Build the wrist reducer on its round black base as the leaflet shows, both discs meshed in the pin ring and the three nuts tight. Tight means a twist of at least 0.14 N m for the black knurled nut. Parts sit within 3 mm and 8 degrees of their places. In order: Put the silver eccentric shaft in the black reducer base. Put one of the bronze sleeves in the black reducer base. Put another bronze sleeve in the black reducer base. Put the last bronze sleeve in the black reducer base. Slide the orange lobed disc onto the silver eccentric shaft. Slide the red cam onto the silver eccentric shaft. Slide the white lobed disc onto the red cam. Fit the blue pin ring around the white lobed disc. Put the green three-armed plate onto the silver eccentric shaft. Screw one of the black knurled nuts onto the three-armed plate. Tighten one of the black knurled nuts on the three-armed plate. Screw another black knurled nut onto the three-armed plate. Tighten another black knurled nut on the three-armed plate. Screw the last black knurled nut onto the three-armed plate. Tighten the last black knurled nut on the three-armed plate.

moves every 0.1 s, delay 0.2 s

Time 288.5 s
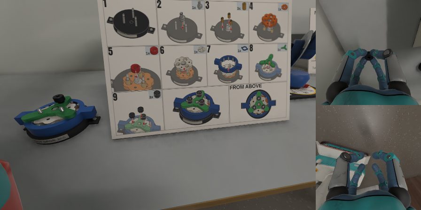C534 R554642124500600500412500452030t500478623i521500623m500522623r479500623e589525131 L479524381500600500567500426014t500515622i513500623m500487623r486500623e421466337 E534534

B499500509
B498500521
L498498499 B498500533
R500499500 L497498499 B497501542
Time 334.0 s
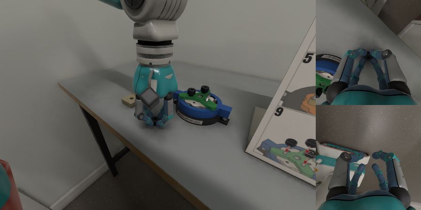C534 R554642124500600500412500452030t500478623i521500623m500522623r479500623e589525131 L499545300500600500426500433015t500514623i514500624m500485623r485500623e441471339 E534534

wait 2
L500491500
L500481500500499500500
L501469500500497500500
L504459499500494500500
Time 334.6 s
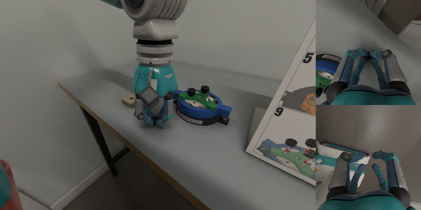C534 R554642124500600500412500452030t500478623i521500623m500522623r479500623e589525131 L499543300500600500426500433014t500513623i513500623m500486623r485500623e441470339 E534534

L512454500500485500500
L519454501500475500500
L524459502500467500500e517475495
L527465502500463500500e521478494
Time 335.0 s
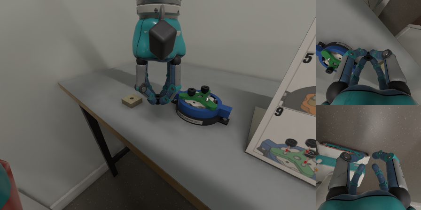C534 R554642124500600500412500452030t500478623i521500623m500522623r479500623e589525132 L502527300500600500435500424014t500513623i513500623m500486623r485500623e441460338 E534534

L528469502500461500500i485500492m501515492r512500494e521482494
L528471502500461500500t500489495i484500491m501517491r514500493e521483493
L528471502500460500500t500490495i485500492m501515492r512500494e521481491
L527472502501460500500t500489495i484500491m501517491r514500493
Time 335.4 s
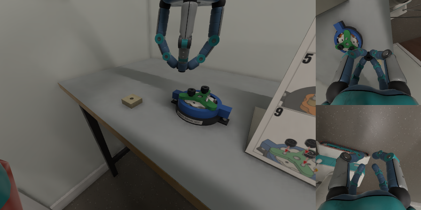C534 R554642124500600500412500452030t500478623i521500623m500522623r479500623e589525132 L513511301500600500484500401014t500513623i513500623m500486623r485500623e450451336 E534534

L526473501501461500500t500488494i482500490m501518490r516500492
L524474500500461499500t500487493i481500489m501519489r517500491
L520477498500460499500m501519489
L517479496501460500500m501519489
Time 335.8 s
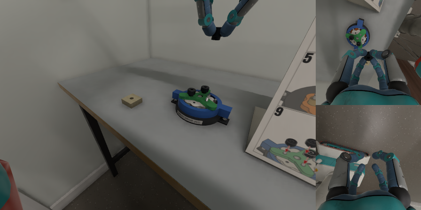C534 R554642124500600500412500452030t500478623i521500623m500522623r479500623e589525131 L525499302500600500543500410014t500513623i513500623m500486623r486500623e459442332 E534534

L514482495501461500500
L512485494500460499500
L508488492500460499500e506483489
L504490490500461500500
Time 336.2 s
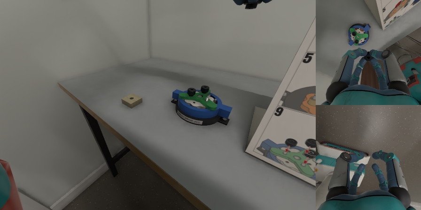C534 R554642124500600500412500452030t500478623i521500623m500522623r479500623e589525132 L533490300500600500586500450014t500513623i513500623m500486623r486500623e465436327 E534534

L501492487500460500500
L497496486500460500500
L493499484500460500500
L490502483500461500500
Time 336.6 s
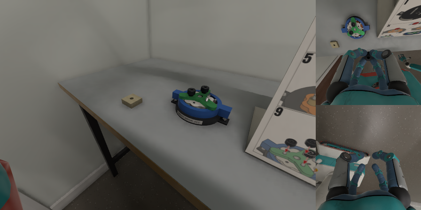C534 R554642124500600500412500452030t500478623i521500623m500522623r479500623e589525132 L536486296501600500600499508014t500513623i513500623m500486623r486500623e467429322 E534534

L488505483500460500500
L487507484499460500500e494485491
L488509487499461499500
L489511490500460500500
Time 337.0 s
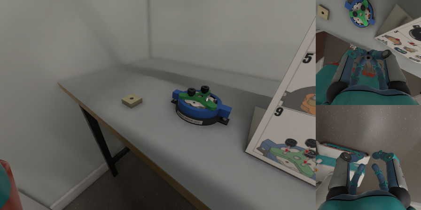C534 R554642124500600500412500452030t500478623i521500623m500522623r479500623e589525132 L532488289501600501577499564014t500513623i513500623m500486623r486500623e466423319 E534534

L491514494500460500500
L493517499500461500500
L496520506499460500500m501519490r516500491
L498524512499460500500
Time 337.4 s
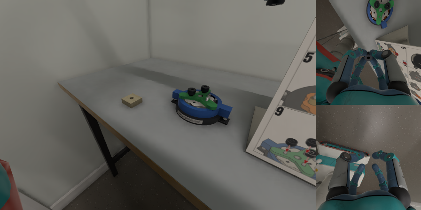C534 R554642124500600500412500452030t500478623i521500623m500522623r479500623e589525131 L527493284501600500527499596014t500513623i513500623m500486623r486500623e464418316 E534534

L501530521500460500500t500491495i487500493m501514493r511500495
L505533528500461500500m501514493
L507536533500461500500m501514493
L508537535500463500500m501514493
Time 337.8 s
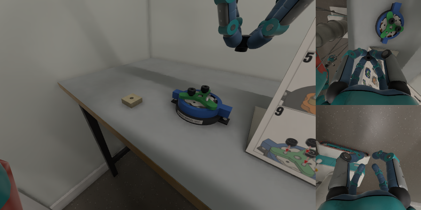C534 R554642124500600500412500452030t500478623i521500623m500522623r479500623e589525132 L526505290501600500467500594014t500513623i513500623m500486623r486500623e466418315 E534534

L507535531500468499500t500490495i486500493m501515493r512500494
L505530524500475499500t500489494i484500491m501516491r514500492
L503523514500484500500t500487493i482500490m501518490r516500491
L501516506500493500500i481500489m501519489
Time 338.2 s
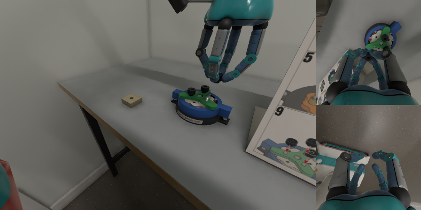C534 R554642124500600500412500452030t500478623i521500623m500522623r479500623e589525131 L529521304501600500422501563014t500513623i513500623m500486623r485500623e471425318 E534534

L500507502t500491495i486501493m501514493r511501495
Lm502514493
Lm502514493
Lm502514493
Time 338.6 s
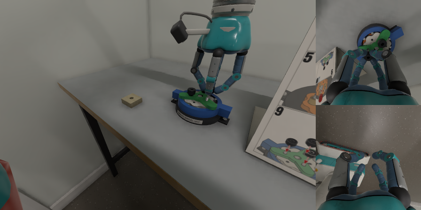C534 R554642124500600500412500452030t500478623i521500623m500522623r479500623e589525131 L530529308501600500414501550014t500513623i513500623m500486623r486500623e474430320 E534534

Li486501493m502514493r511501494
Li486501493m502514493r511501494
Lm502514493r511501494
Li486501493m502514493r511501495
Li486501493m502514493r511501495
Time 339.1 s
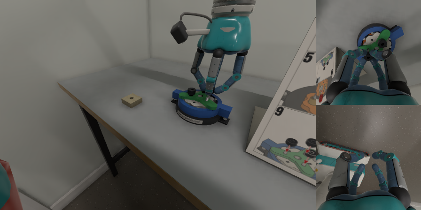C534 R554642124500600500412500452030t500478623i521500623m500522623r479500623e589525131 L530529308502600500414501551014t500513623i513500623m500486623r485500623e474430320 E534534

Li486501493m502514493r511501495
L500500499i486501493m502514493r511501495
L499502499i486501493m502514493r511501495
L498504499i486501493m502514493r511501495
